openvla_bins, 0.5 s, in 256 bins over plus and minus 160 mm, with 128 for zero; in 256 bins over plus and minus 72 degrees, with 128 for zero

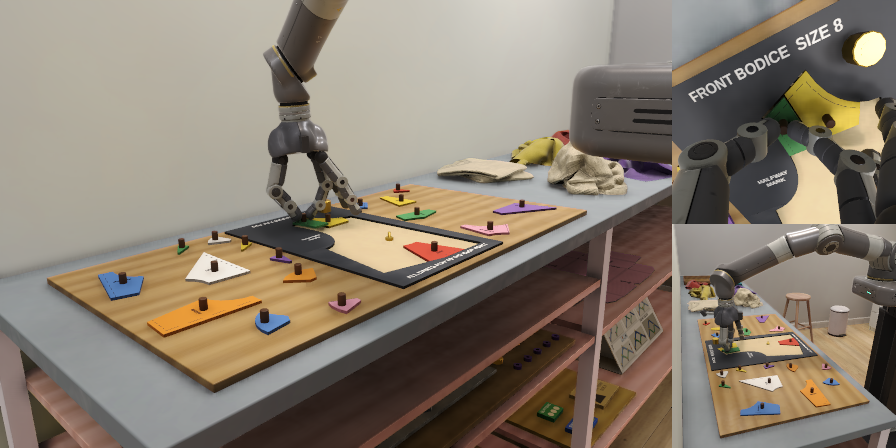R -64 -29 1127, 7 96 28, 95 -15 27, 6, tips 0 -16 175, 30 98 176, 0 13 178, -30 98 176. Base. Camera 315, -3 -96 -26

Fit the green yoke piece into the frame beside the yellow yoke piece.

127 131 130 128 129 128 0 128 122 130 128 128 127 128 136 132 128 128 127 128 128 128
